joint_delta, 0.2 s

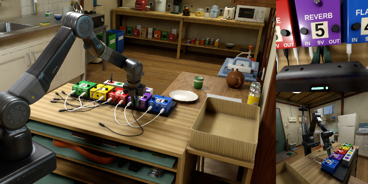R joints 6 56 63 7 48 -24, 718 -118 50, 23 6 -97, 23 -97 -1, 11. Torso joints 449. Base. Camera -535 -970 720, 77 52 -37, 57 -82 5

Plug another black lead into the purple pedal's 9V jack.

R497507485497498505489 B500500500
